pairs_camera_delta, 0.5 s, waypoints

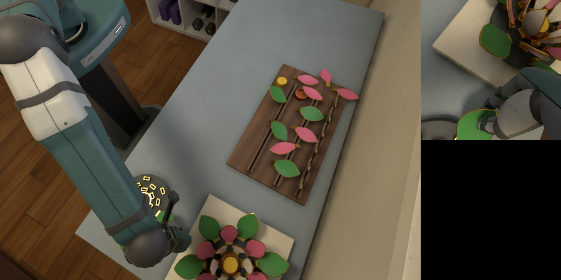R -114 241 595, -43 -2 90, 65 68 33, 1, tips 15 38 125, 22 54 126, 4 55 126. Base. Camera 710, -4 -39 -92

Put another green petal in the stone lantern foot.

position x=+0 y=+0 z=+0 rotation rx=+0.4 ry=-0.3 rz=-0.2 grip=+13 thumb thumb_x=+0 thumb_y=-6 thumb_z=+0 index index_x=+0 index_y=+7 index_z=+0 middle middle_x=+0 middle_y=+6 middle_z=+0 | base forward=+0 left=+0 turn_left=+0.0
